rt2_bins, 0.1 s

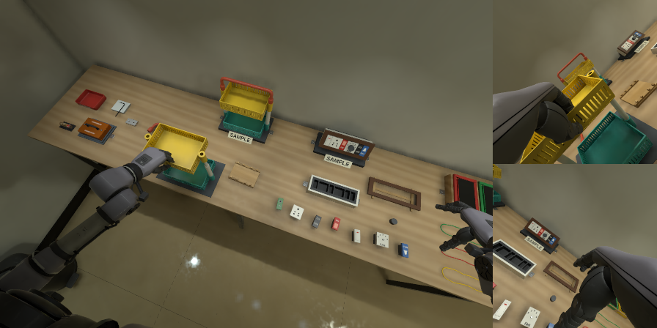R 481 -484 324, 0 0 -100, 100 0 0, 96, tips 15 -12 123, 26 105 124, 5 106 125, -16 106 122, -40 102 103. L 408 396 237, 31 -2 -95, -92 23 -31, 0, tips 15 -41 124, 21 -55 125, 5 -51 125, -11 -49 121, -29 -49 109. Base. Head 20 66. Camera 216 20 937, 38 14 -91, 34 -94 0

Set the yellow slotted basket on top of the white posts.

0 128 128 128 128 128 128 0 128 128 128 128 128 128 128 128 128 128 128 128 128 128 128 128 128 122 128 128 128 255 128 128 128 128 128 128 128 128 128 128 128 128 128 128 128 128 128 128 128 128
